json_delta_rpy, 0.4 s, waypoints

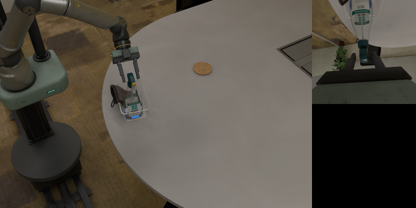R 434 399 251, 75 -16 -64, 21 98 0, 50. Base. Camera 1417 -48 1305, -57 33 -75, 51 86 -1

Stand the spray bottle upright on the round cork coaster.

{"arm": {"position": {"x": 12.5, "y": -3.4, "z": -10.4}, "rotation": {"roll": 0.1, "pitch": -0.1, "yaw": 0.2}}}
